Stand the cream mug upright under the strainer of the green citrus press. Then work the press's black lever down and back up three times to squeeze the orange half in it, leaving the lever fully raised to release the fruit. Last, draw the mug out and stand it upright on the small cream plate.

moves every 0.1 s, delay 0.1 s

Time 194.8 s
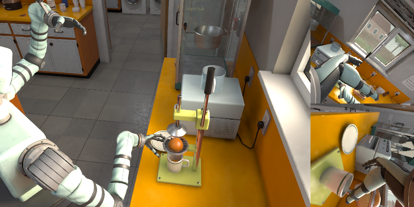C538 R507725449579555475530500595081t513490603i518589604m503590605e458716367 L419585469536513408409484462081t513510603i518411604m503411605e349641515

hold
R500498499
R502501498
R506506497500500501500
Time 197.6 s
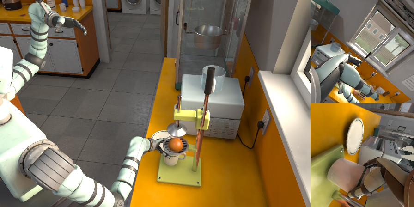C538 R517735459581556484519500598069t514498605i517579605m503580605e459715373 L420585469536513408409484462081t513510603i518411604m503411605e349641515

R488498541500488500500e506491525
R491498536501489500500e501493525
R494497530501491500500e494495524
R495497521500494500500e494497519
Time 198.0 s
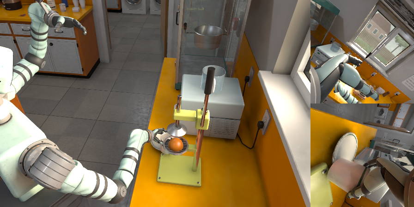C538 R514736476583556497504500600069t514498605i518579605m504580605e459712383 L420585469536513408409484462081t513510603i518411604m503411605e349641515

R496497512500497500500
R497497505
hold
R500498498
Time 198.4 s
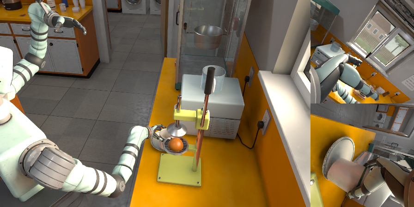C538 R513735480583556499501500600069t514498605i518579605m504580605e458711386 L419585469536513408409484462081t513510603i518411604m503411605e349641515

hold
hold
hold
R499498503500499500500
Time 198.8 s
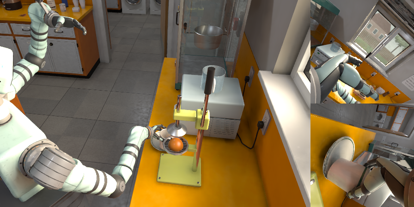C538 R513736480583556499501500600069t514498605i518579605m504580605e458711386 L420585469536513408409484462081t513510603i518411604m503411605e349641515

R498498507500498500500
R497497513500497500500
R497497519500497500500
R497498520500497500500
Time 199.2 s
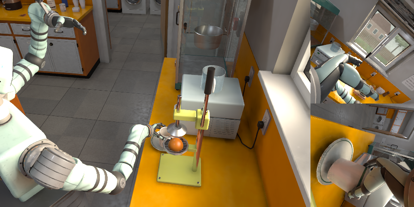C538 R512736486583556502497501600069t514498605i518579605m504580605e458709391 L420585469536513408409484462081t513510603i518411604m503411605e349641515

R498499517
R498504510501499500500
R498509504
R499509500
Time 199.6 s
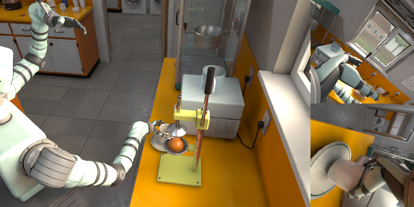C538 R512739492583556504495500600069t514498605i518579605m504580605e457707396 L419585469536513408409484462081t513510603i518411604m503411605e349641515

R499506499
R499503499t500546492
R499502499
hold
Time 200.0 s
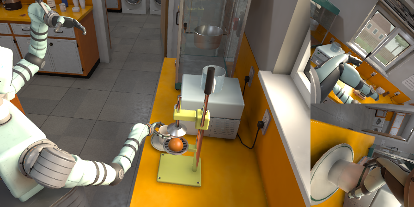C538 R512741492583556504495500600069t512498605i517579605m503580605e456707397 L419585469536513408409484462081t513510603i518411604m503411605e349641515

hold
hold
hold
Rt501524500i500483500m500491500
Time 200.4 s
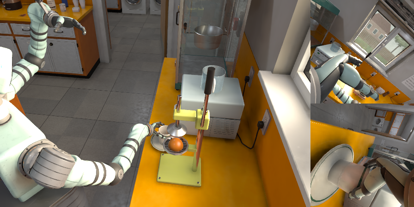C538 R512741492583556504495499600069t512498604i517578605m503580605e456707397 L419585469536513408409484462081t513510603i518411604m503411605e349641515

R500499498t501500500i501500500m500499500
R500498498t500499500i500501500m500501500
Rt500499500i500502500m500502500
Rt500500501i500502500m500502500
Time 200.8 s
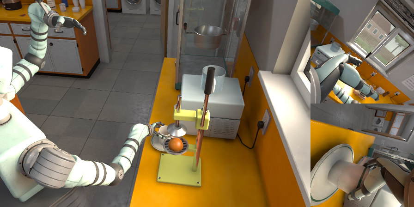C538 R512741492583556504495500600074t512495604i517580605m503582605e456707397 L419585469536513408409484462081t513510603i518411604m503411605e349641515

R498497499t500499500i500503500m500503500
R494493499t500495499i500508499m501507500e502499498
R488490498t501495498
R479483497t501496499
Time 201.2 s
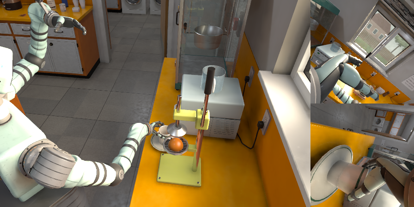C538 R509739491583556504495500600081t512491604i517588604m503588605e456707396 L419585469536513408409484462081t513510603i518411604m503411605e349641515

R471476498m500502500
R468471498i501500500
R468468497e495503499
R470468497
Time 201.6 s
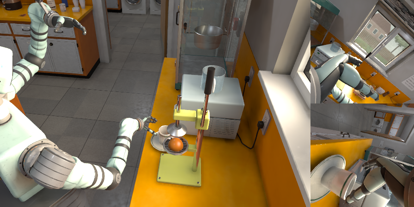C538 R496728491582556504495500600081t513489603i518589604m503589605e452710394 L419585469536513407409484462081t513510603i518411604m503411605e349641515

R474469498
R482476499
R489484499e506496503
R495492498e508496501
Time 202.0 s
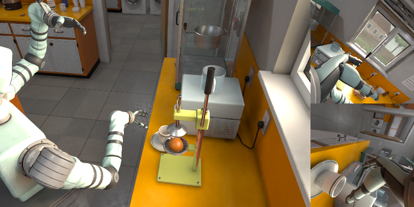C538 R487717491583556504495500600081t513489603i518589604m503589605e452710395 L419585469536513407409484462081t513510603i518411604m503411605e349641515

R499497498
hold
hold
hold
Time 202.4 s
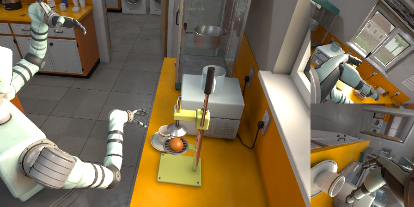C538 R487717490583556504495500600081t513489603i518589604m503589605e452710395 L419585469536513408409484462081t513510603i518411604m503411605e349641515

hold
hold
hold
hold
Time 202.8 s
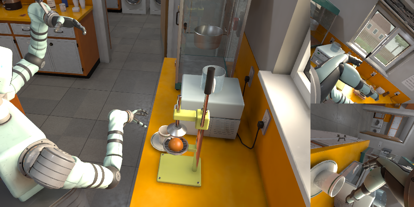C538 R487717490583556504495500600081t513489603i518589604m503589605e452710395 L419585469536513408409484462081t513510603i518411604m503411605e349641515

hold
hold
hold
hold
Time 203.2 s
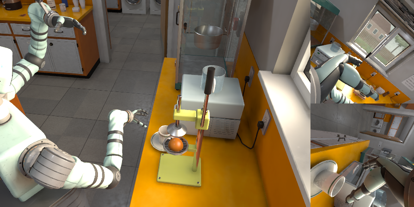C538 R487717490583556504495500600081t513489603i518589604m503589605e452710395 L419585469536513408409484462081t513510603i518411604m503411605e349641515

hold
hold
hold
hold
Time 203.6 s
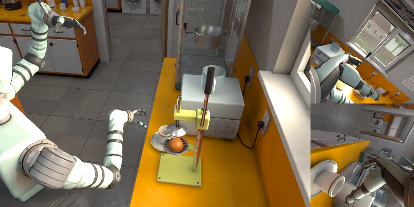C538 R487717490583556504495500600081t513489603i518589604m503589605e452710395 L419585469536513408409484462081t513510603i518411604m503411605e349641515

hold
hold
hold
hold
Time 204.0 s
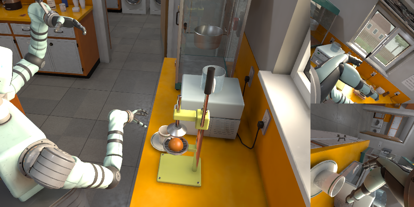C538 R487717490583556504495500600081t513489603i518589604m503589605e452710395 L419585469536513408409484462081t513510603i518411604m503411605e349641515

hold
hold
hold
hold
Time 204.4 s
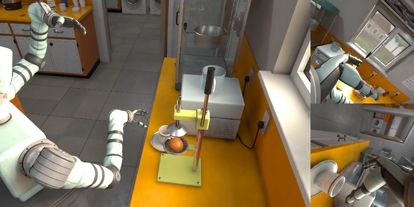C538 R487717490583556504495500600081t513489603i518589604m503589605e452710395 L419585469536513408409484462081t513510603i518411604m503411605e349641515

hold
hold
hold
hold
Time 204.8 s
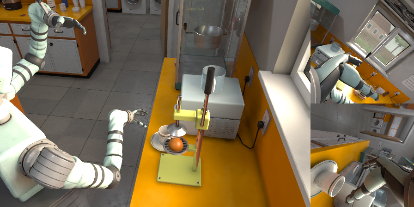C538 R487717490583556504495500600081t513489603i518589604m503589605e452710395 L419585469536513408409484462081t513510603i518411604m503411605e349641515

hold
hold
hold
hold
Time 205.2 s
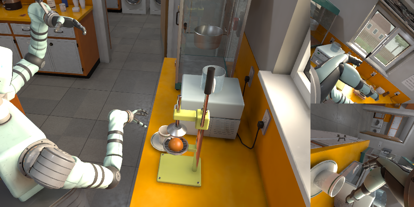C538 R487717490583556504495500600081t513489603i518589604m503589605e452710395 L419585469536513408409484462081t513510603i518411604m503411605e349641515

hold
hold
hold
hold
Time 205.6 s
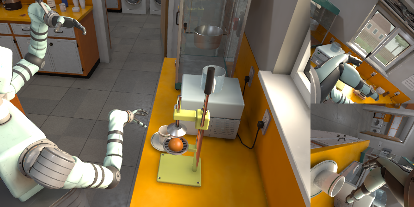C538 R487717490583556504495500600081t513489603i518589604m503589605e452710395 L419585469536513408409484462081t513510603i518411604m503411605e349641515

hold
hold
hold
hold
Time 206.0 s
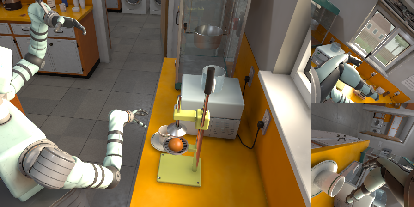C538 R487717490583556504495500600081t513489603i518589604m503589605e452710395 L419585469536513408409484462081t513510603i518411604m503411605e349641515

hold
hold
hold
hold
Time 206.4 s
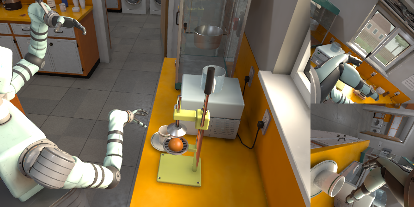C538 R487717490583556504495500600081t513489603i518589604m503589605e452710395 L419585469536513408409484462081t513510603i518411604m503411605e349641515

hold
hold
hold
hold
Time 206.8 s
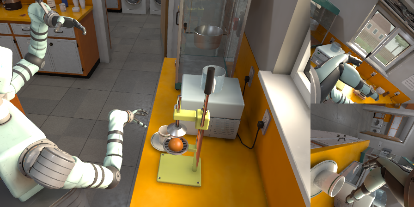C538 R487717490583556504495500600081t513489603i518589604m503589605e452710395 L419585469536513408409484462081t513510603i518411604m503411605e349641515

hold
hold
hold
hold
